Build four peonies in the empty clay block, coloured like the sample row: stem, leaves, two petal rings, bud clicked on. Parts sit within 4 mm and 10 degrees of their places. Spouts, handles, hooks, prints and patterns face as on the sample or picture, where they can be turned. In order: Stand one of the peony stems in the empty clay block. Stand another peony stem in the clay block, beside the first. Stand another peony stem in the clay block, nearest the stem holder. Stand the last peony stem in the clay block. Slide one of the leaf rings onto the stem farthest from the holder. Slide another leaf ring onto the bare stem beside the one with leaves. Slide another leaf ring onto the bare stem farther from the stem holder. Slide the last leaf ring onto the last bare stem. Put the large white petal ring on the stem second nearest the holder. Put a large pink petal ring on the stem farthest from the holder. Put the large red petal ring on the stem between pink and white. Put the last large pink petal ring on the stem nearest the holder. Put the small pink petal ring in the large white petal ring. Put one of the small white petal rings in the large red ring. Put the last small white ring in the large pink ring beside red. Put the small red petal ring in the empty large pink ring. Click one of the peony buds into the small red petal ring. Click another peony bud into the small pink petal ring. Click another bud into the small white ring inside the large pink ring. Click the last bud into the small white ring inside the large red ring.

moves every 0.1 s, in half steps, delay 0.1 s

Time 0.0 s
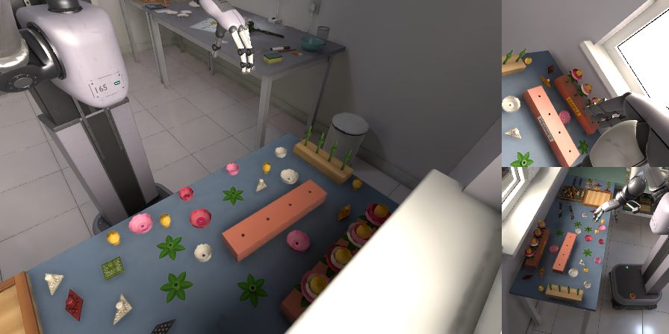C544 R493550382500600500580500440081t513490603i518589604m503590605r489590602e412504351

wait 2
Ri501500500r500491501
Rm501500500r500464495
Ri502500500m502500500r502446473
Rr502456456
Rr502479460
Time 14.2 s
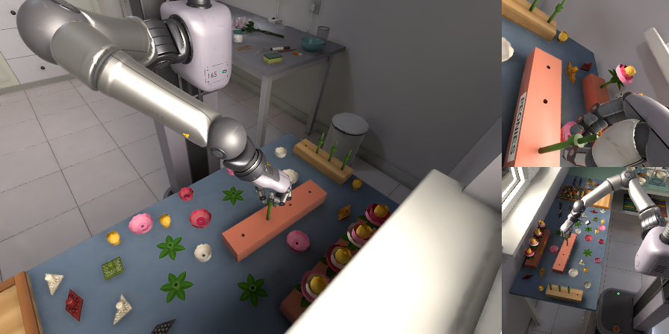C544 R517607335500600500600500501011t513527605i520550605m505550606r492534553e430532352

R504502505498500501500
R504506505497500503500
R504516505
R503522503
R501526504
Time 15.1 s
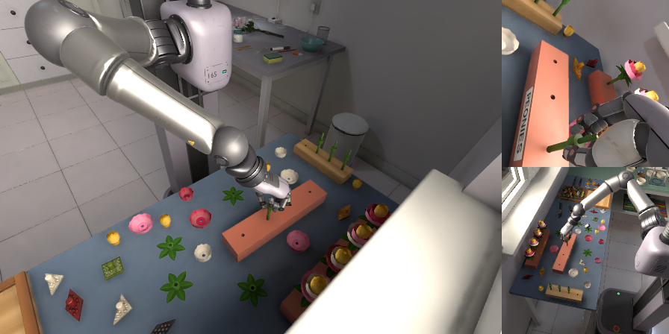C544 R518613335499600499600501501011t513527605i520550605m505550606r492534553e433533351

hold
hold
hold
R500500503t501503499
Rt500501500i500499500m500499500
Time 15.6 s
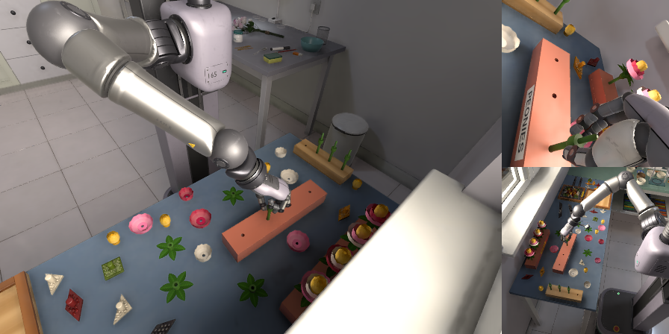C544 R518614335499600498600501501011t513527605i520550605m505550606r492534553e433533351

Rt500499500i500501500m500501500
Rt500498500i500502500m500502500
Rt500497500i500504500m500504500
R501494502t500495500i500505500m500505500
R501476502t500489500i500512500m500512500r500500501
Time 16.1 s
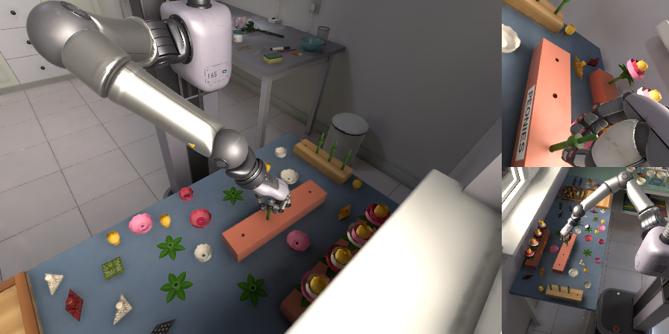C544 R518614335499600499600501501014t513525605i520552605m505552606r492534553e433533351

R501456502t500491500r500500502
R500440503
R504434507r500500502
R518440529e499470514
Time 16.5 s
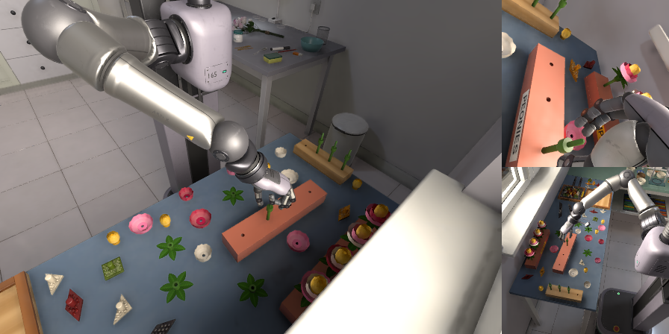C544 R518607335499600498600501501036t513515605i520563605m505563606r492534555e431530352

R533450553500498500500e520464515
R543466568500488500500e530474509
R547478573500476500500e534490501
R553488581500464500500e542506494
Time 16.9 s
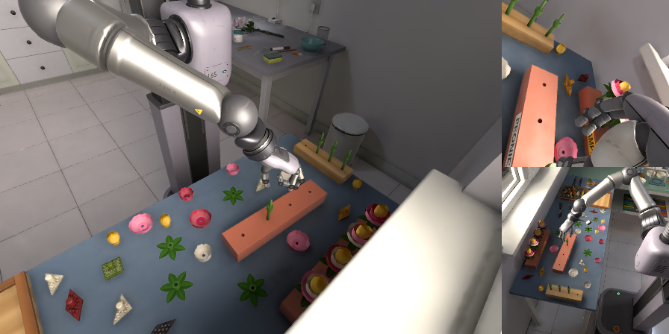C544 R523599343499600498600501504037t513515605i520564605m505564606r492534556e435525354

R559494591500456500500
R568496605502456499500
R574496615503458500500
R577496620503458500500
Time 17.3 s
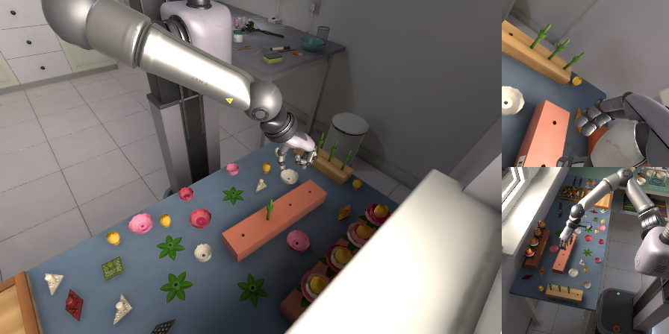C544 R534598359499600498596501529037t513515605i520564605m505564606r492534556e446526354

R579496622502458499500
R576498619502458499500
R574498615502458499500
R564500600502456499500
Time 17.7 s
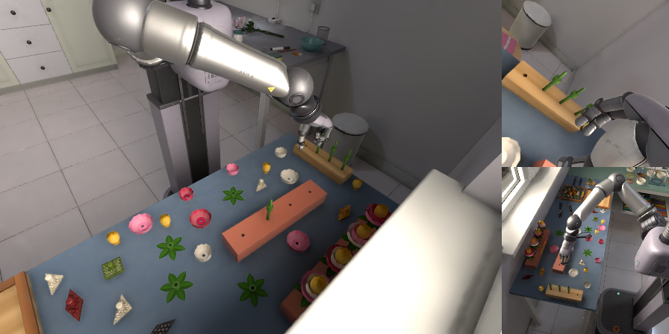C544 R545597377499600499587501549037t513515605i520564605m505564606r492534556e458527355

R554502585502456499500e574544512
R550510580502468499500
R552518579502482499500
R540528565
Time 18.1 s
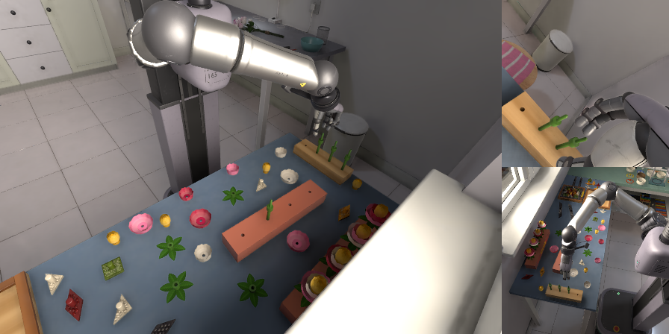C544 R557598395500600500572500570037t513515605i520564605m505564606r492534556e475533360

R526534541
R510528518500500500500
R502516506
hold
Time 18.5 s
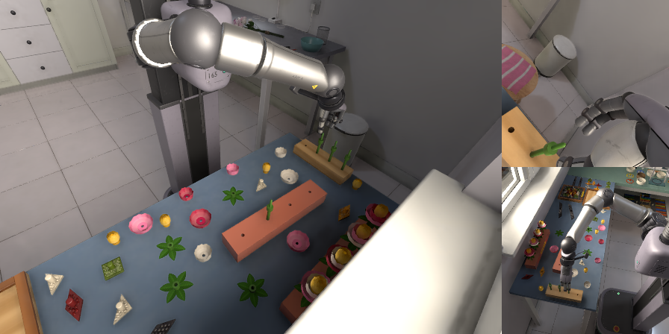C544 R561603401500600500570500571037t513515605i520564605m505564606r492534556e480536362

hold
hold
R498524501t500507500i500495500m500494500
R498548501
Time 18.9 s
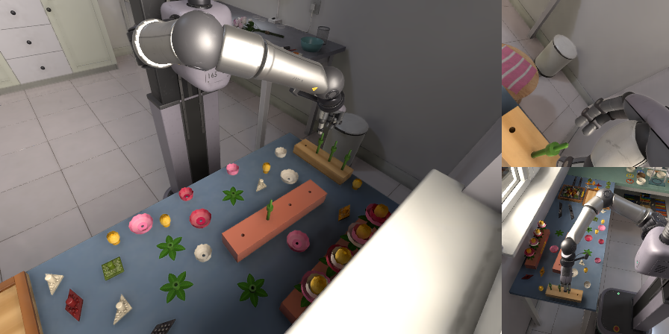C544 R561604402500600500570500571036t513515605i520564605m505564606r492534556e480536362

R500560503t500507500i500495500m500494500
R501556502t500506500i499495500m500494500
R501536502t500505500i500495500m500494500
Rt500505500i500495500m500494500
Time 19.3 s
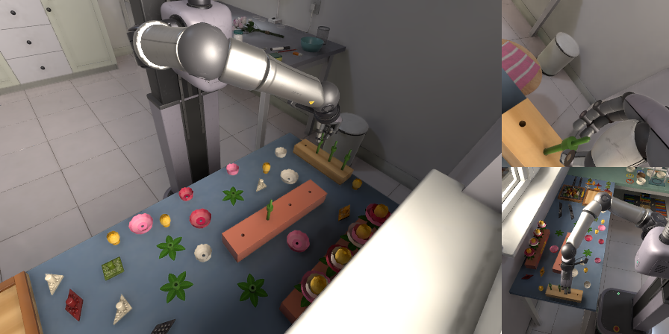C544 R562614402500600500570500571019t513524605i520556605m505555606r492534556e483541362

R498504501t500505500i500495500m500494500
Rt500505500i500495500m500494500
Rt500506499i500495500m500494499
R498496501t500501499i500495500m500499499
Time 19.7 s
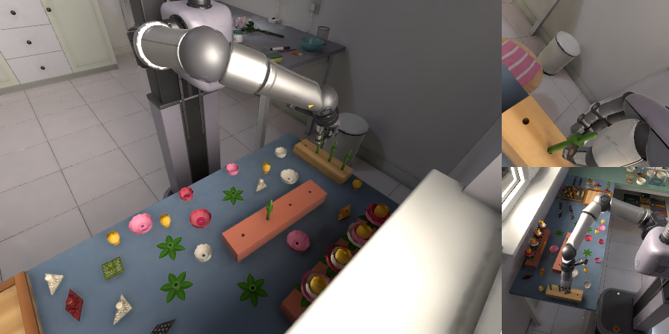C544 R561615402500600500570500571010t513527605i520551606m505549606r492534556e483541362

R500482500t500505499i499499500m500497499
R501468502i499499499r500500499
R500454503t500506499m500497499r500500498
R497450500
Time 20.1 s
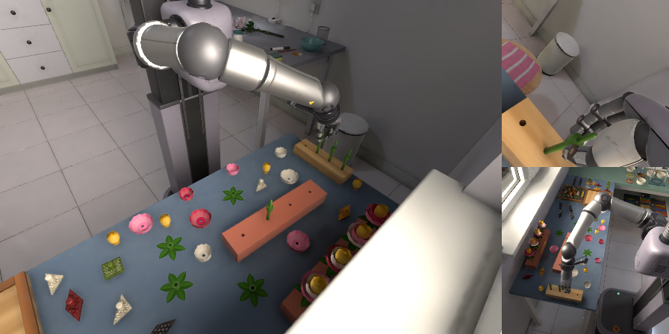C544 R562610402500600500570500571010t513528605i520551605m505549606r492534555e482539362

R489448483r500500498
R481450464
R471460446500508500500e450486474
R466470433500518500500e440484471
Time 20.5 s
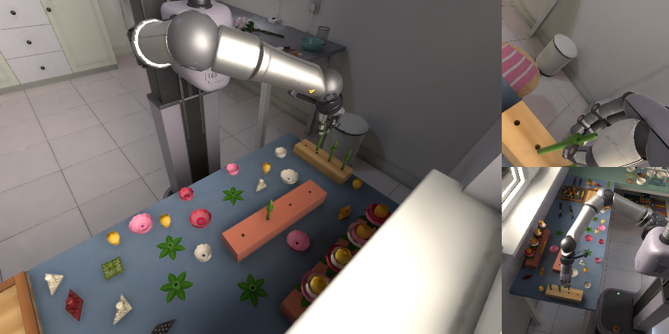C544 R559602397500600500571500570010t513528605i520551605m506549606r492534553e476535360

R458478423500530500500
R454482416500540500500
R447484404500544500500
R443486392500544500500
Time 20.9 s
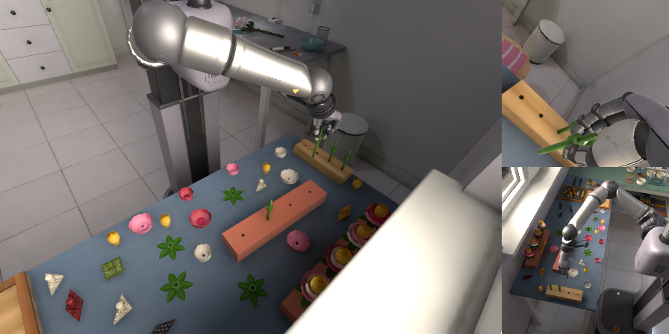C544 R552599384500600500582500557010t513528605i520551605m506549606r492534553e468532356

R440488386498544501500
R442490388498544501500
R447492401498546501500
R454494416500544500500e446482500
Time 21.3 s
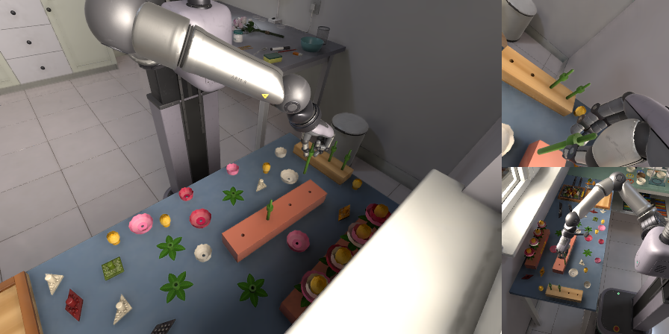C544 R542598365500600500594500533010t513528605i520551605m506549606r492534553e454527354

R458502420500534500500
R459510425500520500500
R468522438498510501500
R478530461
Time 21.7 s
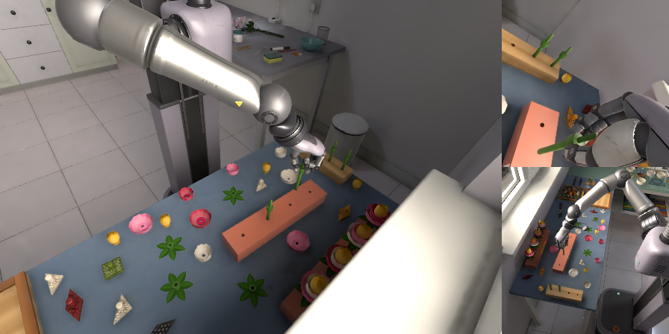C544 R534599349500600500599500514010t513528605i520551605m506549606r492534553e443527353

R490524482
hold
hold
hold
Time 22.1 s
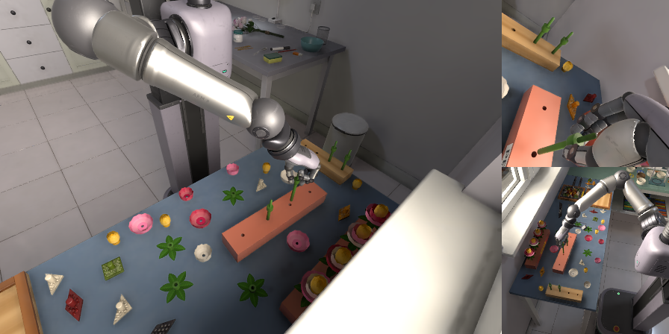C544 R533602347500600500599500514010t513528605i520551605m506549606r492534553e443529352

R501512502
R501522502
R500524500
R501516502
R501510502
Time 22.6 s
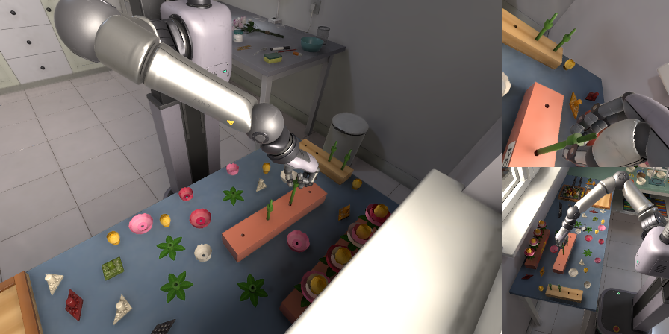C544 R533605346500600500599500514010t513528605i520551605m506549606r492534553e444530351

R500508503
R500506503
hold
hold
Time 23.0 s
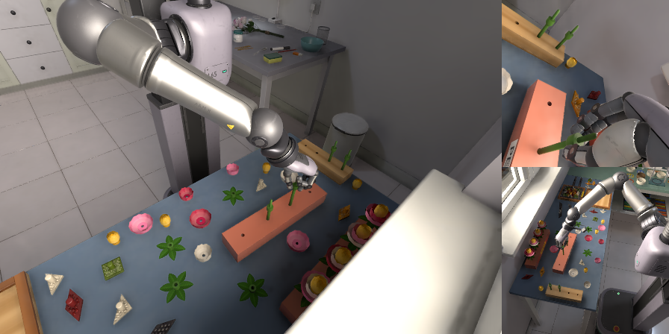C544 R533607346500600500599500514010t513528605i520551605m506549606r492534553e444531351

hold
hold
R501502504
R501506504
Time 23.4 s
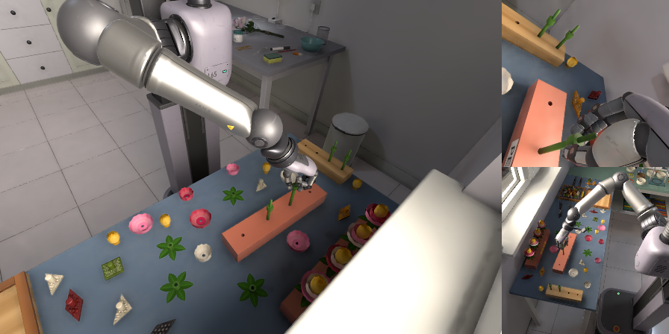C544 R533607346500600500599500514010t513528605i520551605m506549606r492534553e444531351

R501516504
R501522502
R501526502
R501524502
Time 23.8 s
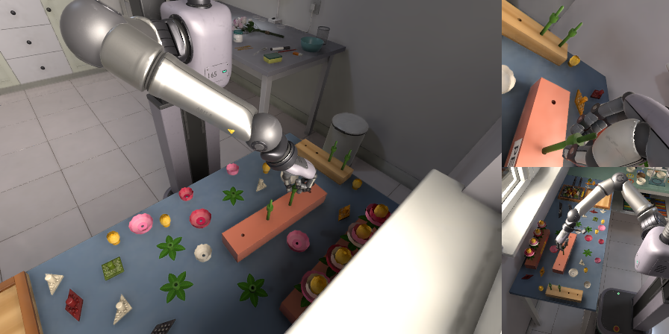C544 R533611346500600500599500514010t513528605i520551605m506549606r492534553e445532351

R500518503
R501512502
hold
R501502502
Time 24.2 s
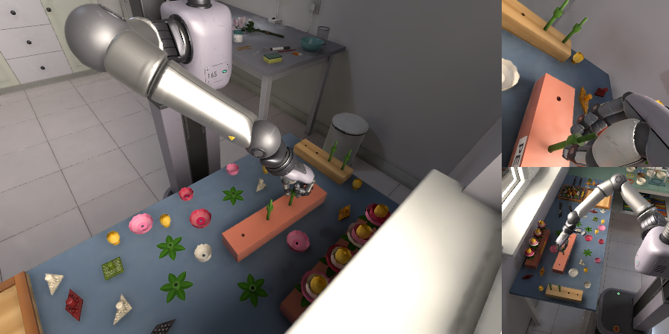C544 R533613346500600500599500514010t513528605i520551605m506549606r492534553e446533350

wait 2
Rt500503499i500499500m500499499
R500500503t500501500i500499500m500499500
Rt500498500i500502500m500501500
Rt500497500i500503500m500503500
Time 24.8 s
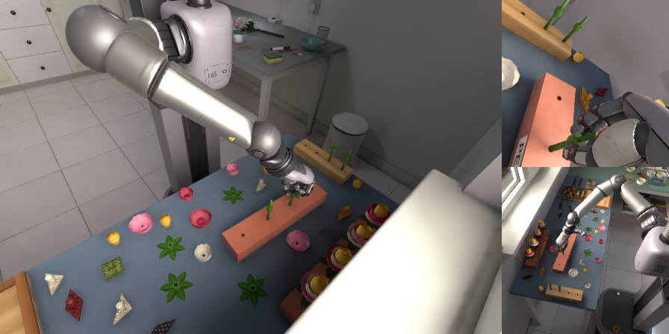C544 R533614346500600500599500514011t513527605i520551606m506550606r492534553e446533350

R501498502t500496500i500505500m500504500
R501492502t500493500i500508500m500509500r500500501
R501476502t500489499i500511500m500513499r500500502
R500456503t500491499i500508500m500510499
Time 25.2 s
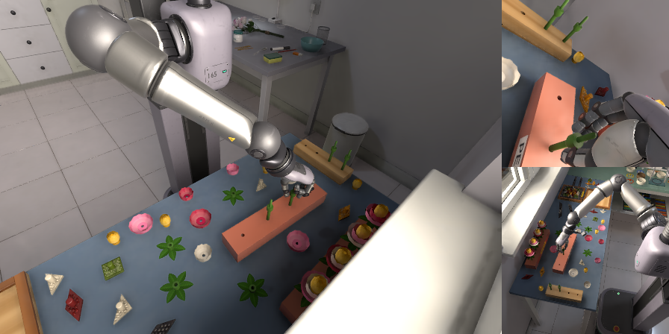C544 R533613346500600500599500514023t513522605i520558605m506556606r492534553e446533350

R500440503t500495499i500504500
R505434506r500500501
R526440525
R552450545e541470518
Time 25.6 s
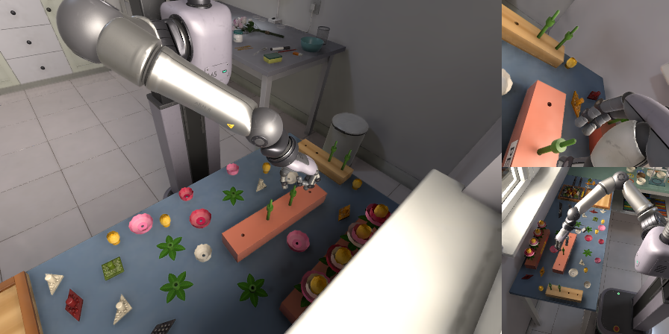C544 R533605346500600500599500514036t513515604i520564606m506564605r492534555e444529352

R581464568e573468526
R598476582e595472534
R607488590e607476542
R611494595
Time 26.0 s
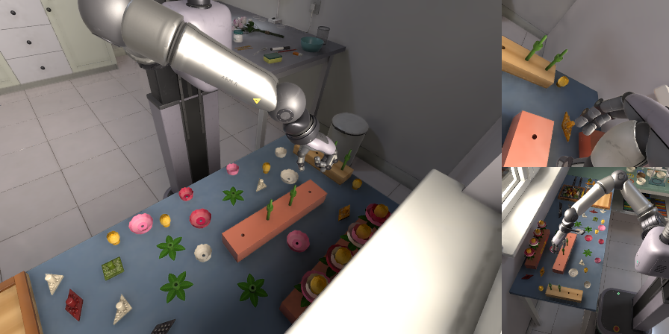C544 R544598356500600500599500514036t513515604i520564606m506564605r492534555e454524356

R611498595
R608500595
R605508590
R594518583
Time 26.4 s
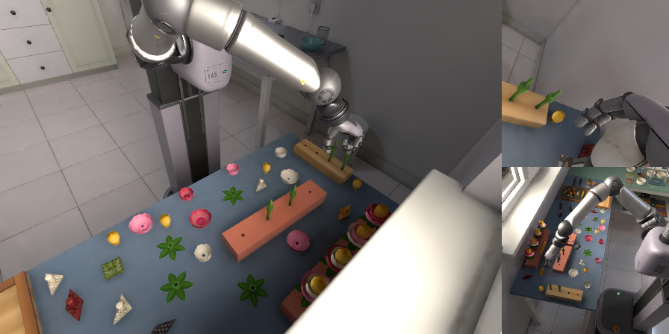C544 R566597374499600500599501514036t513515604i520564606m506564605r492534555e478523368

R569528560
R540534537
R515528516
hold
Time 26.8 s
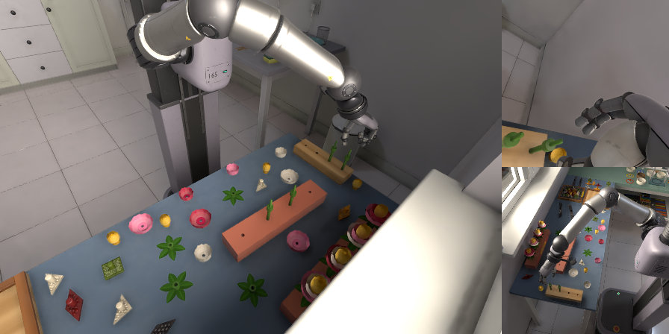C544 R577602383499600500599501514036t513515604i520564606m506564605r492534555e488527374

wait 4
R500498500
hold
hold
R498498501
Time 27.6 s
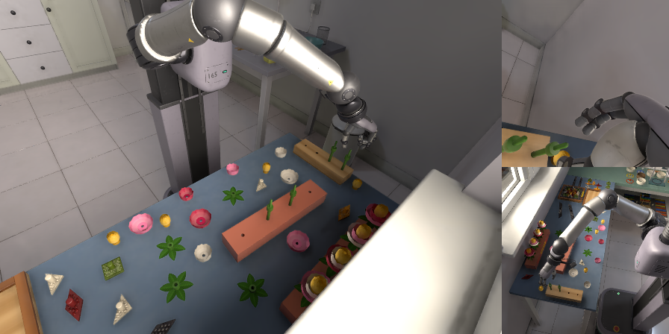C544 R577604383500600500599500514036t513515604i520564606m506564605r492534555e488527374

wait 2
R498524501t500504500i500495500m500496500
R498548501t500505500i500494500m500495500
R500562503i500494500m500495500
R501556502t500504500i500494500m500495500
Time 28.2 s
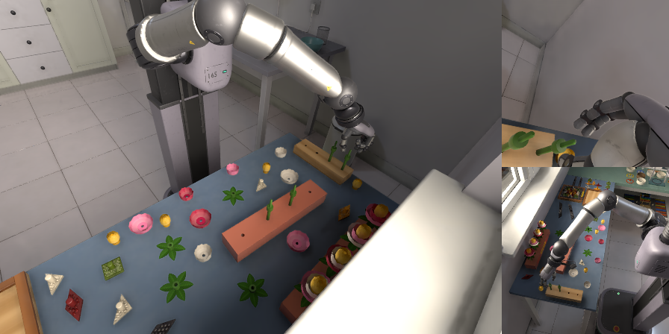C544 R577610384500600500599500514028t513519604i520558606m506560605r492534555e490530374

R501536502t500504500i500494500m500495500
Ri500494500m500495500
Rt500504500i500494500m500495500
Rt500504500i500494500m500495500
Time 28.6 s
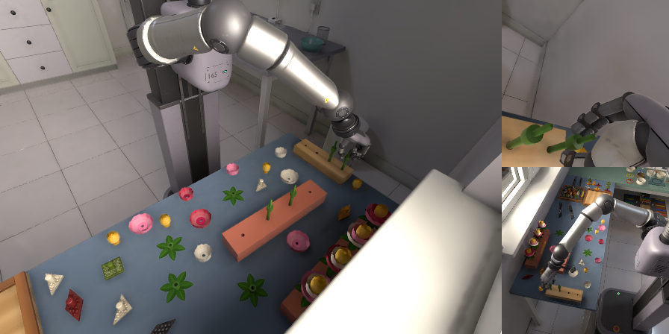C544 R577615383500600500599500514017t513523604i520551606m506554605r492534555e491532374

Ri500494500m500495500
Rt499504500i500493500m500495500
Rt500499500i500498499m500495500
R498496501m500495500
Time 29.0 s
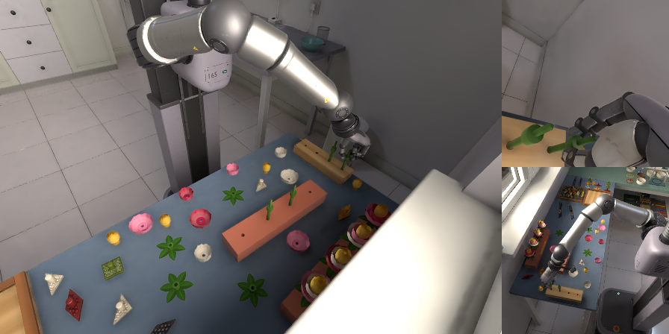C544 R577615384500600500599500514011t512524605i521546607m506548606r492534555e491532374

R498484501t501505499i499495498m500499499
R498468501r500500499
R498454501t500506499r500500498
R497448500
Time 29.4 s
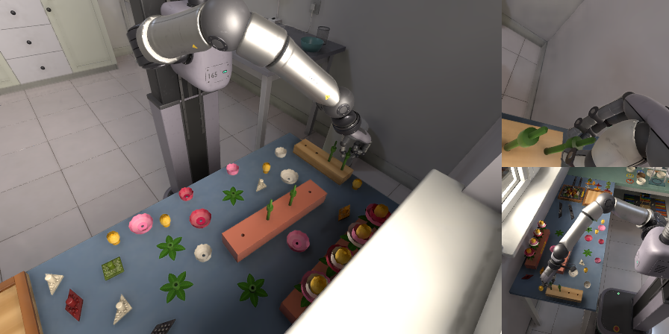C544 R577611383500600500599500514010t512524605i521545606m506548605r492534554e490530374

R487448490i499497499e470478483
R473446476m499498499r500501499e458478470
R444452453500494500500e434480451
R421458435500488500500
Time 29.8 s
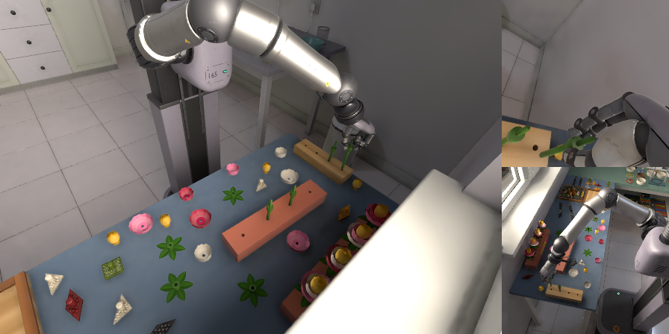C544 R573602380500600499599500514010t512524605i521545606m505548605r492534553e483526370

R406468422502484499500
R399478417501484502500
R402490418500486500500
R411502426500488500500
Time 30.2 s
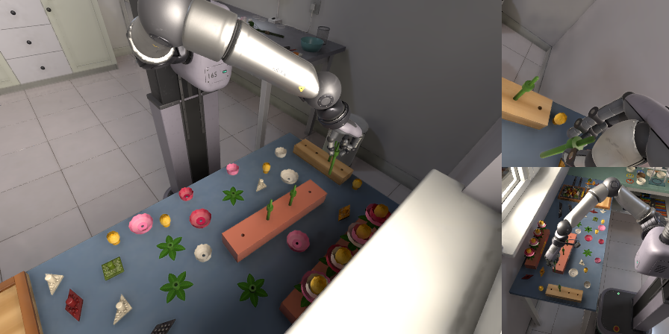C544 R559598367500600500597500522010t512524605i521545606m505548605r492535553e470526361

R436518447
R461530468
R483526488
hold
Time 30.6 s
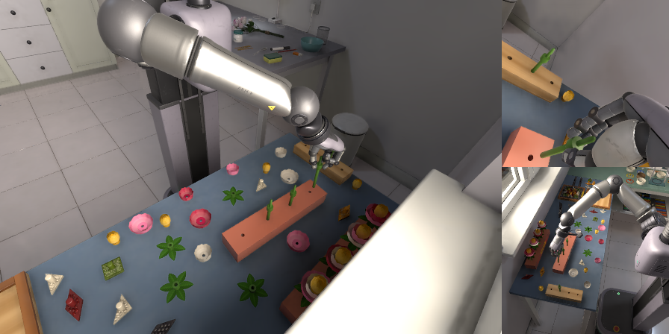C544 R548601358501600500596499527010t512524605i521545606m505548605r492535553e457530353

hold
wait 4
R503498503
hold
hold
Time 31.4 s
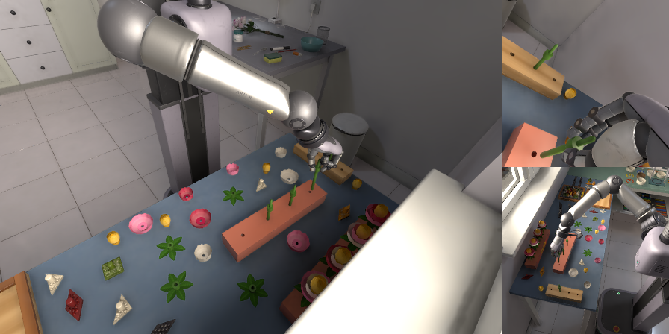C544 R548602358500600500596500526010t512524605i521545606m505548605r492535553e457530353

hold
hold
R499506506
R498512510
R496518511
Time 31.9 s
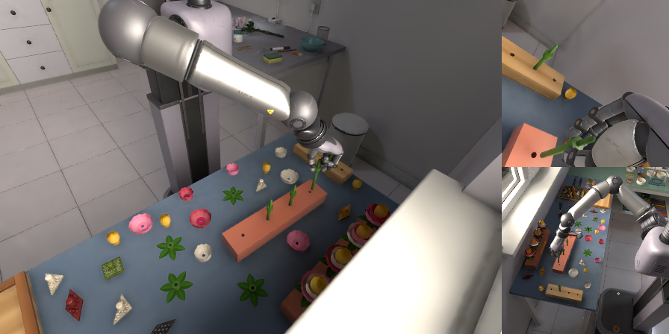C544 R548603359500600500596500526010t512524605i521545606m505548605r492535553e457531353

R498518510
R499514506
R500510503
R501508502
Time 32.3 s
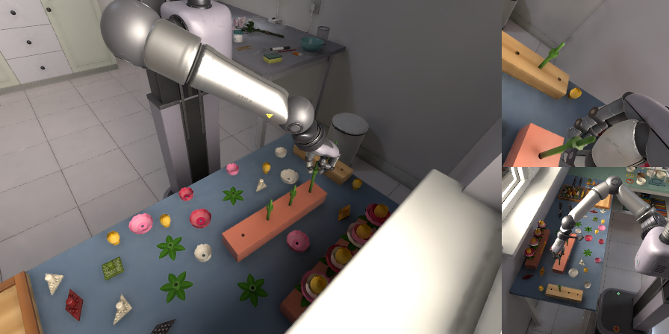C544 R547606359500600500596500526010t512524605i521545606m505548605r492535553e458531353

R500508503
hold
R500502503
hold
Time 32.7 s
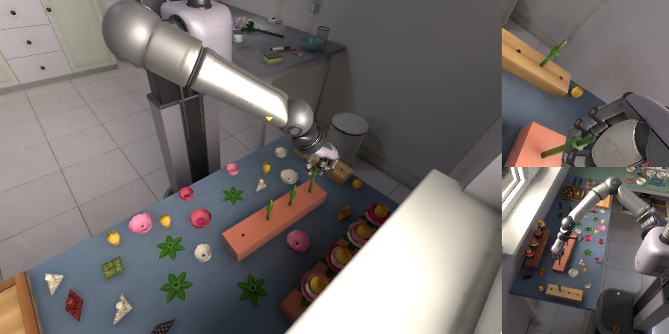C544 R547607359500600500596500526010t512524605i521545606m505548605r492535553e458532353

hold
Ri499496499m500499500
hold
R501500502501500502500
R506502498505500506500
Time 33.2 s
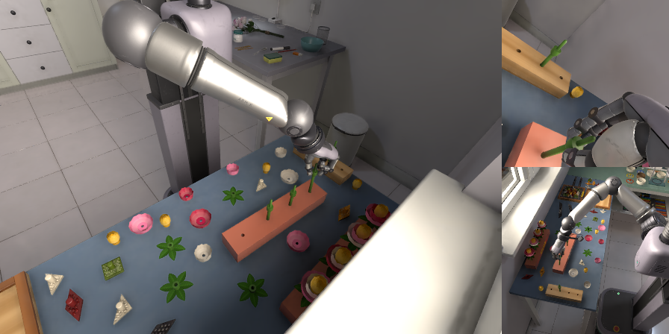C544 R547607359500600500596500526010t512524605i521545606m505548605r492535553e458532353

R509506495509500511500
R509514495508500509500
R506522498
R501526502
